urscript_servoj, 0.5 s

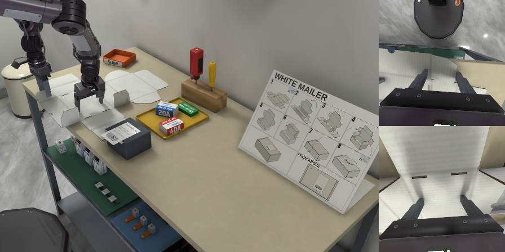R joints 73 18 -126 71 -31 6 58, 466 -50 17, 0 31 -95, -100 0 0, 92. L joints 60 41 -107 96 -49 -22 138, 359 145 29, 0 -11 -99, 0 99 -11, 71. Torso joints 935. Base. Camera -86 -1375 886, 52 63 -58, 78 -63 1
servoj([1.2671, 0.3095, -2.2061, 1.2418, -0.5336, 0.1053, 1.0124]) # right
rq_move(42) # right
servoj([1.0485, 0.7157, -1.8683, 1.6800, -0.8573, -0.3796, 2.4089]) # left
rq_move(91) # left
set_torso([0.935])
set_base([0.000, 0.000, 0.0000])

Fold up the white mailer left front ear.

servoj([1.2310, 0.2850, -2.2136, 1.1836, -0.5133, 0.1161, 1.0016]) # right
servoj([1.0956, 0.7896, -1.8449, 1.7837, -0.8418, -0.3086, 2.4165]) # left
rq_move(93) # left
